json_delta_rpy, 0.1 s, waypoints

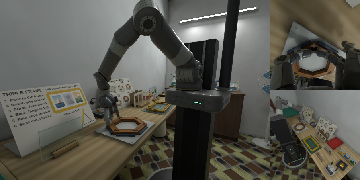R 358 -342 45, -13 7 -99, -73 -68 5, 14, tips 0 -23 158, 30 94 176, 0 15 160, -30 94 176. Base. Camera 793 279 361, -72 -68 -16, -69 72 0

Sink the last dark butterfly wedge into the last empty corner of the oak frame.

{"arm": {"position": {"x": 1.9, "y": 0.7, "z": 0.9}, "rotation": {"roll": 0.1, "pitch": 0.2, "yaw": 0.1}, "grip": 0.00, "thumb": {"thumb_x": 0.0, "thumb_y": 5.3, "thumb_z": -2.3}, "index": {"index_x": 0.0, "index_y": 0.1, "index_z": -0.1}, "middle": {"middle_x": 0.0, "middle_y": -8.7, "middle_z": -4.0}, "ring": {"ring_x": 0.0, "ring_y": 0.7, "ring_z": 0.1}}, "base": {"forward": -0.4, "left": 0.0, "turn_left": 0.0}}
